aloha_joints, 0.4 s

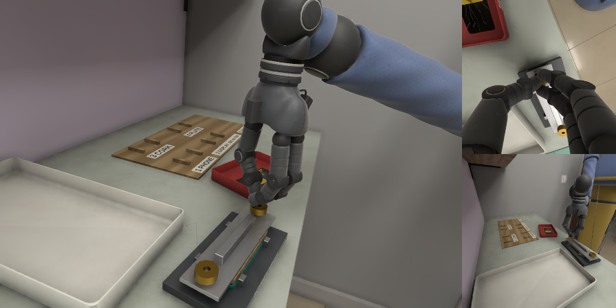R joints 20 -9 -1 90 -23 -111 -95, 791 -95 84, 1 0 -100, -51 86 0, 0, tips 0 -8 176, 15 6 177, -15 6 178. Torso joints 930. Base. Camera 919 308 318, -16 -91 -39, -99 13 11
[0.349, -0.156, -0.019, 1.566, -0.403, -1.939, -1.652, 0.00, 0.000, -0.008, 0.176, 0.015, 0.006, 0.177, -0.015, 0.006, 0.178, 0.930, 0.000, 0.000, 0.000]

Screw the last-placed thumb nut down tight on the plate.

[0.350, -0.158, -0.017, 1.563, -0.418, -1.935, -2.000, 0.00, 0.000, -0.007, 0.176, 0.015, 0.005, 0.177, -0.015, 0.004, 0.177, 0.931, 0.000, 0.000, 0.000]
